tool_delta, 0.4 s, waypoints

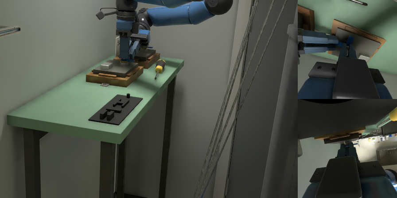R -53 310 1411, -24 50 -83, 96 0 -28, 15. L -67 301 1365, 0 100 0, -10 0 -99, 9. Base. Camera 376, 2 32 95, 100 -6 0

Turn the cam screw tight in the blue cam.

R500500500500500500495 L501500500500500559515 B500500500
